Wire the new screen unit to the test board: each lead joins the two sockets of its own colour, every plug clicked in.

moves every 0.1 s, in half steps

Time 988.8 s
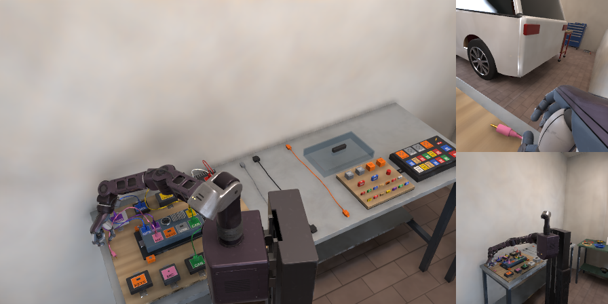C541 R369816494534583456421500439008t514524590i515554592m505537562r492534555l482533550e431760516

R504508493
R511522485502502501500
R517534480
R517536480e511506506
R514530482
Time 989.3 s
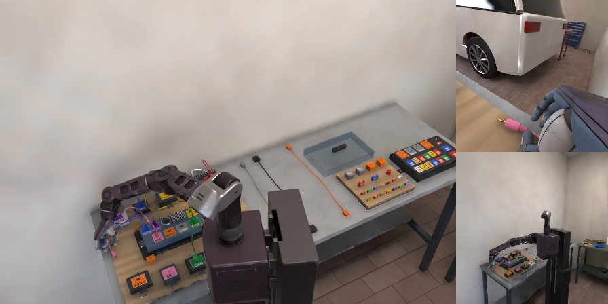C541 R371823490534583456421500439008t514524590i515554592m505537562r492534555l482533550e434761517

R511524485
R507516490
hold
R501502498
hold
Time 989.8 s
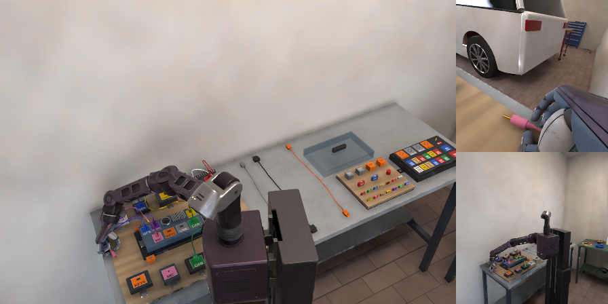C541 R373825489534583456421500439008t514524590i515554592m505537562r492534555l482533550e434762517

hold
hold
hold
Rt500505500i501495500
hold
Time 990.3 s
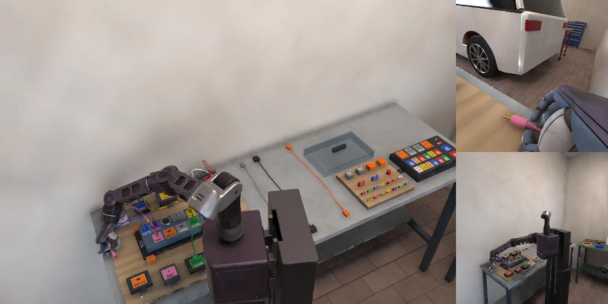C541 R373825489534583456421500439005t514527590i515552592m505537562r492534555l482533550e434762517

Ri501495500
Ri500495500
Ri500495500
Rt500502500i500495500
Rt500499500i500499500
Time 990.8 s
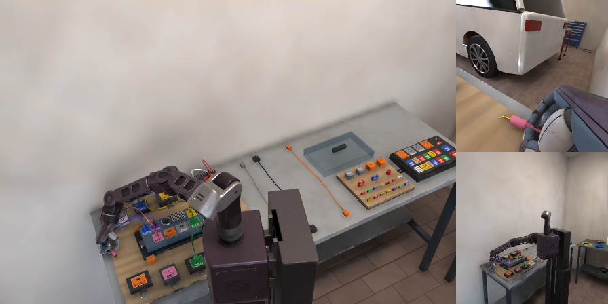C541 R373825489534583456421500439000t514529590i515546592m505537562r492534555l482533550e434762517

Rt501504498i501496497m500500499r500500499l500500499
Rt501508495i502492494m500500497r500500497l501500498
Rt501511494i502490493
Rt501511494i502489493m500500497l501500498
Ri501489494m500500497r500500498l501500498
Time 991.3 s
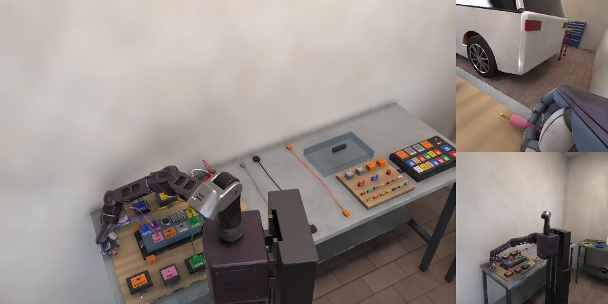C541 R373825489534583456421500439000t514530590i516544590m505537558r492534552l483533547e434762517

Rt501507497i500493497r500500498
Rt501505498i500496498m500500497r500500498l500500498
Ri501495498r500500498l500500498
Rm500500498r500500498
R501480498m500500498r500500498l500501498
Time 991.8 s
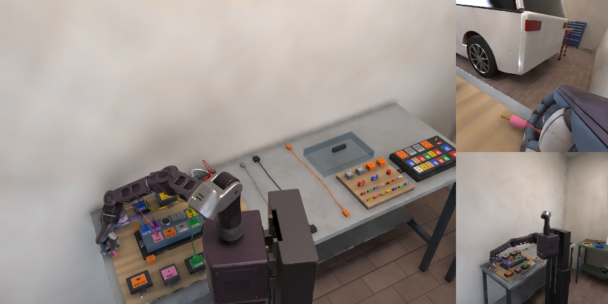C541 R373825489534583456421500439000t514530590i516544592m505537555r492534549l483533545e434762517

R501454498
R501430498
R501416496t501506497m500501499r500501499l500501499
R501410498t501507497i501494496
R501408498t501508496i501492495
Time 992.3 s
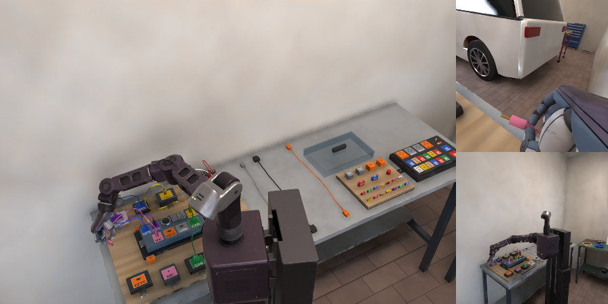C541 R372807489533584457420500439000t514530590i516544591m505538553r492534548l482534543e438754523

R503410499t502510496i502491495r499501499l500501500
R501410498t502511495i501490494e512456514
R501418498t503512494i499490494e507460511
R501428498t503513493i502489493r500501500e510472507
R501452496e505486504
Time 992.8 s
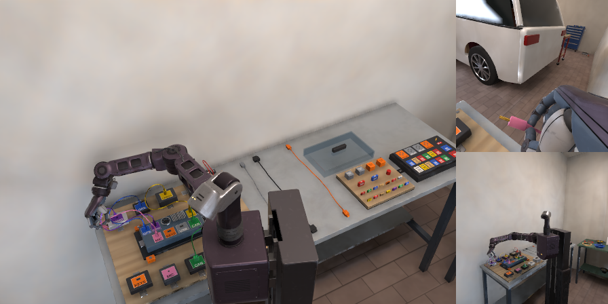C541 R373787489533584457420500440000t513530591i516543591m505538553r491536547l482535543e441745526

R501478498
hold
hold
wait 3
R501502496
hold
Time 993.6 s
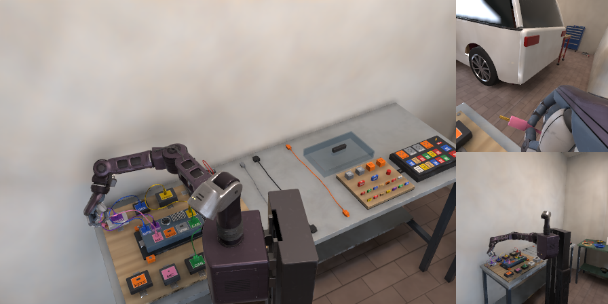C541 R373786489534583456421500439000t513530591i516543591m505538553r492536547l482535543e441744526

hold
hold
B499501499
B497507496
B493516491
B489526484
